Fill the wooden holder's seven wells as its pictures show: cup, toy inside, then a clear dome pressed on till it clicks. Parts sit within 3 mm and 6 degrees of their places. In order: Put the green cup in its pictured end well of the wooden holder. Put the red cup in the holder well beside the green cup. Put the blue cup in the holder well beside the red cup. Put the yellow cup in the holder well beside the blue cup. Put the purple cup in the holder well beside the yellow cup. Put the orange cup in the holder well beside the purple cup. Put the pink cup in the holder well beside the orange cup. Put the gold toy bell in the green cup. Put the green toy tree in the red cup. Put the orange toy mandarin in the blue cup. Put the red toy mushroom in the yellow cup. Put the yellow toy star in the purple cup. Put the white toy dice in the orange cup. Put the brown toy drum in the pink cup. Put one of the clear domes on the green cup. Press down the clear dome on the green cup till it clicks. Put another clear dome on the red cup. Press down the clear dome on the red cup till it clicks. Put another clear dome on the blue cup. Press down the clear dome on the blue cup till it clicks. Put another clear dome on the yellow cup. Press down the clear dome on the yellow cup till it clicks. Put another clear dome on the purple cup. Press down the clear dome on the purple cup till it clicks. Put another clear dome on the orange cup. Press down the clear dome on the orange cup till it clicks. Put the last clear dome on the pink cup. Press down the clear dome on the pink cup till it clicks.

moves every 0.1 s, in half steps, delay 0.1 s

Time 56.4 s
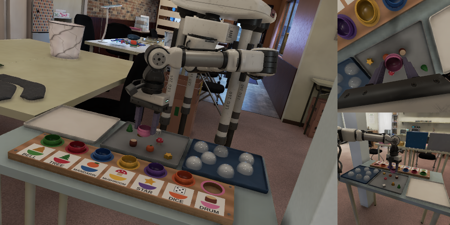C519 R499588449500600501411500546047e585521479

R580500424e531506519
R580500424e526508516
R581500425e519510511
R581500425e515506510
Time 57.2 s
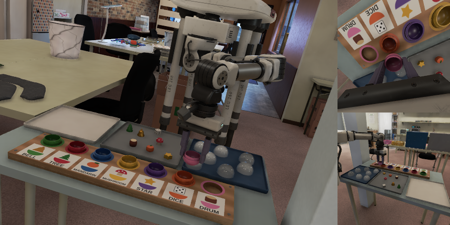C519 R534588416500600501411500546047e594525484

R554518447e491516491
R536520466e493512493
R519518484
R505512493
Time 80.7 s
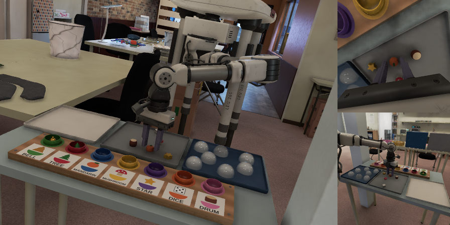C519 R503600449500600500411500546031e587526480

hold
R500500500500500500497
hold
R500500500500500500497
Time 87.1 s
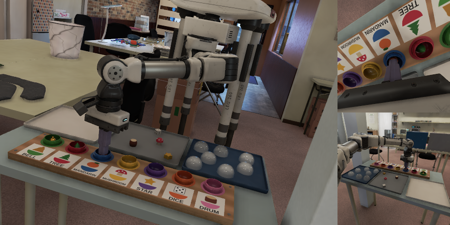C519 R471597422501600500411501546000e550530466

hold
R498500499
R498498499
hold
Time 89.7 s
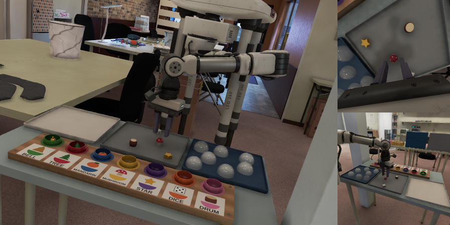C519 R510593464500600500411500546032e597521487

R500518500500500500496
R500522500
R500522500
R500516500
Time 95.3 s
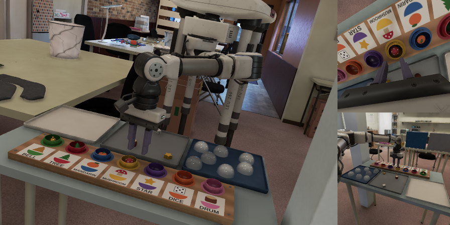C519 R496590423501600500409501542032e572525472

R570504564502492501500
R569510562502492501500
R559520551501492498500
R544530538501492498500
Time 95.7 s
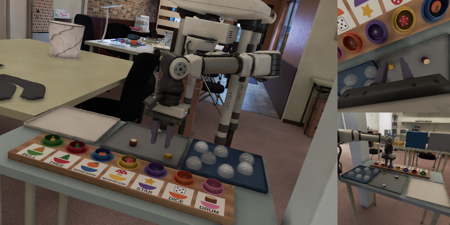C519 R511590436500600500407500536032e590523482

R526532523e525506517
R510524510502496501500
R503512502
hold
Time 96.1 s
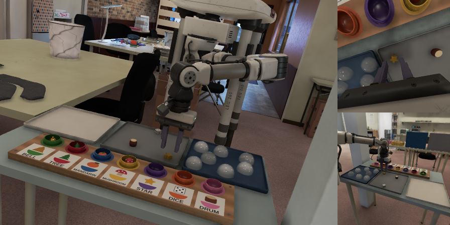C519 R518596442500600500405500532032e596524486

hold
R500500500
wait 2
R500508500500500500497
R500514500
R498516499500502500500
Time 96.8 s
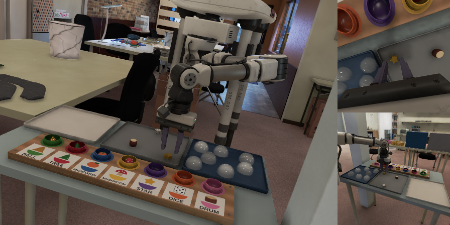C519 R518597442500600501405500531032e596525486

R500516500
R500512500
R500506500
hold
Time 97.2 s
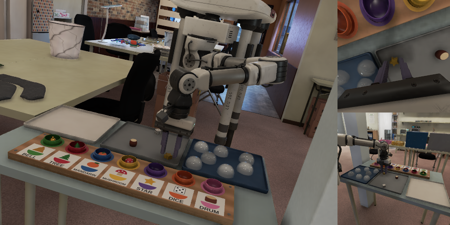C519 R518600442500600501405500532029e596527486

R500500500498500499497
R500500500500500500496
R500500500500500500497
hold
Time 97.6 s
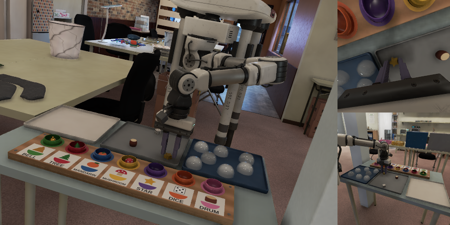C519 R518600442500600500405500532025e596527486

hold
hold
R500484500
R498468496500498500500
R491450472500488500500e484476491
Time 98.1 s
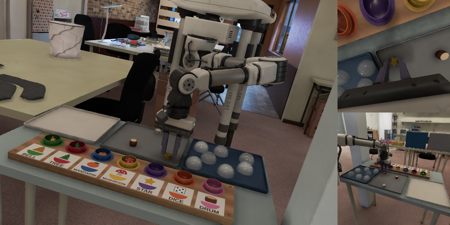C519 R518599441500600500405500532025e596526486

R483444444500478500500e464474478
R475460417500472500500e446486465
R470484403500468500500e434498459
R472500407500466500500e434510459
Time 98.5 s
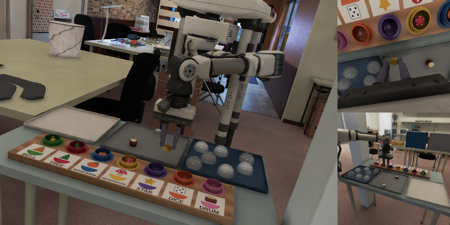C519 R514589430500600500402500519025e589522481

R479508422498468499500e442512467
R487514449498476499500e462508481
R492516473498486499500
R496510488499494502500
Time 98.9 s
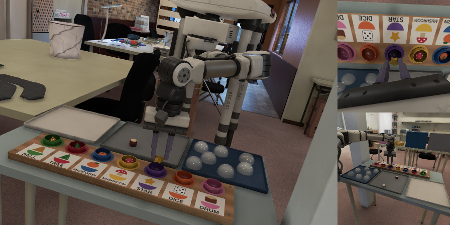C519 R509590414501600501400501496025e577524474

R498504496499498502500
R501500498
hold
hold
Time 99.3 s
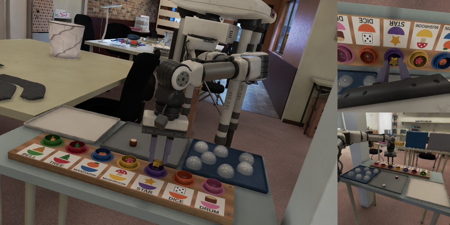C519 R509591413500600500400500493025e576525474

R500506500
R500514500
R500518500
R500516500
R500510500
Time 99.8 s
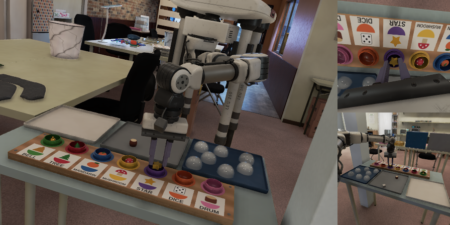C519 R509594413500600500400500493025e576526474

R500506500
hold
hold
hold
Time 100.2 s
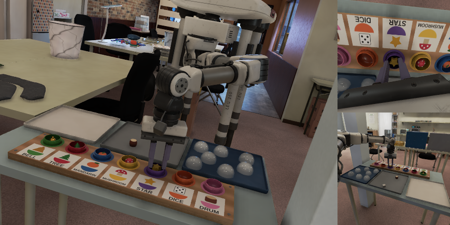C519 R509595413500600500400500493025e576527473

R500500500500500500509
hold
hold
hold
hold
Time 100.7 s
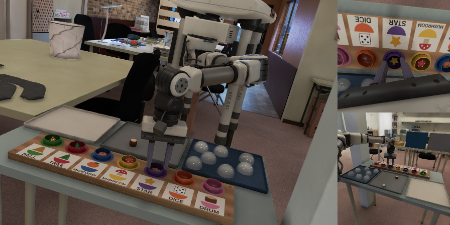C519 R509595413500600500400500493034e576527473

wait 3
R501488506500494500493
R500476517500488500500
R499472543500484500500
R497474571500482500500e536472522
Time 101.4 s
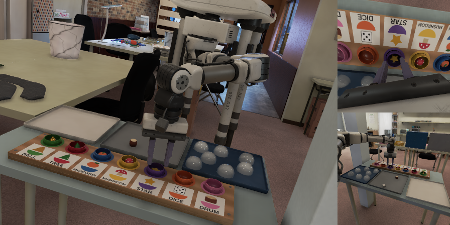C519 R509593414500600500401500489030e577526474

R499482589500480500500e541466529
R499490597500482500500e544474531
R497496598502482501500e537478528
R497498598503482500500
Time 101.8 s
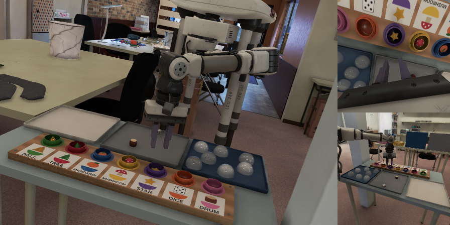C519 R509589432500600499403500475027e586520480

R499500599503482500500
R499502599502482501500
R497502598502482501500e524480524
R496502600500482500500e517476521
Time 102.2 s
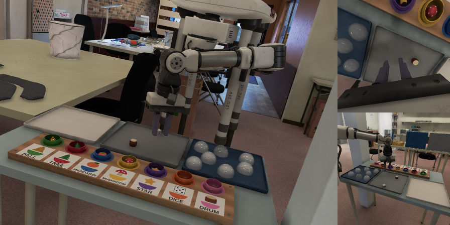C519 R509588453500600500407500462027e593516486

R496506600500480500500e513482519
R497512595503480500500e512488514
R499516582503482500500e509492509
R499522565502484501500e502496504
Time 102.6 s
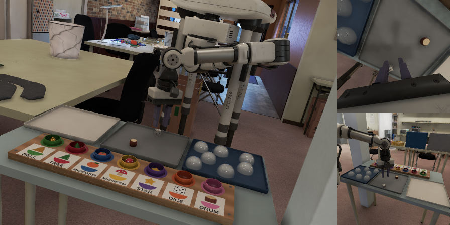C519 R508590475500600500414500449027e596512490

R499524540502488501500e500502500
R499520519500492500500e498506496
R500510507500496500500
R499504502
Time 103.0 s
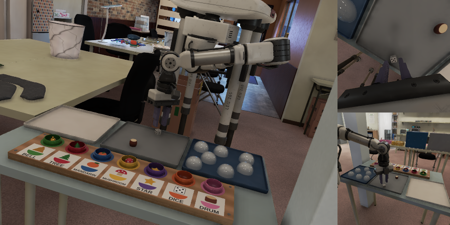C519 R508594484500600500419500441027e596512490

hold
hold
hold
R500506500500502500497
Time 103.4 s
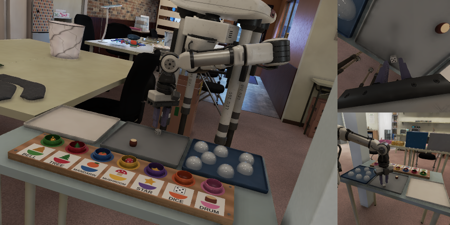C519 R508595485500600500419500441027e596512490

R500514500500502500496
R500518500
R500516500500502500500
R500510500
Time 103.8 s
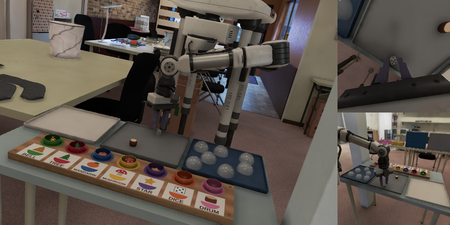C519 R508598485500600500419500442023e596513489

R500506500
hold
hold
R500500500500500500497
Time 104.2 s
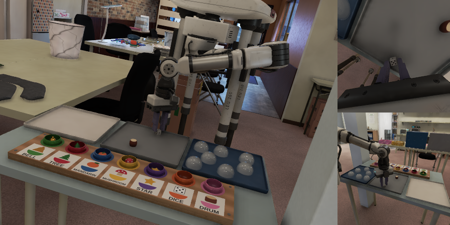C519 R508599485500600500418500442023e596514488

hold
R500500500500500500497
hold
R500500500500500500497
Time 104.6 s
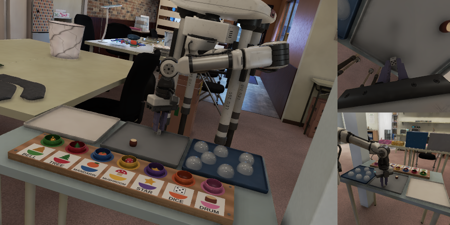C519 R508599485500600500418500442017e596514488

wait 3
R500484500500500500496
R502468494500502500509
R510456468500510500500
R516452438500520500500e515486518
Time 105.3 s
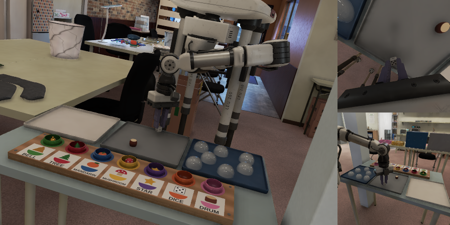C519 R509594483500600500417500444017e596513489

R523462414500528500500e509496511
R527478399500530500500e506510502
R528492393500532500500e500520493
R528496393498532499500
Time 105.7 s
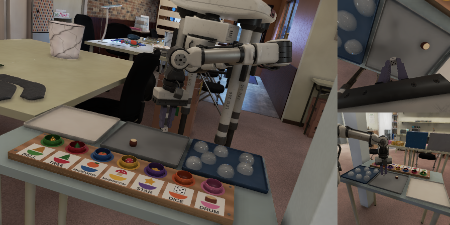C519 R513587464500600501408500462018e599513492

R528498393498532499500
R528500393498532499500
R528502393498532499500e480522476
R528502393498532499500e474516474
